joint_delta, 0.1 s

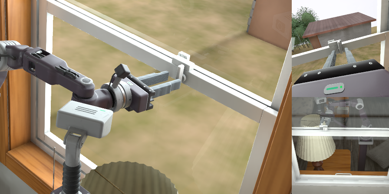R joints 35 21 -49 79 106 73 -93, 500 -379 1393, 99 -17 -1, -17 -99 0, 35. Camera -384 -989 1981, 68 52 -52, 66 -74 12

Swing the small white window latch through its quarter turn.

R519531513458516519516500
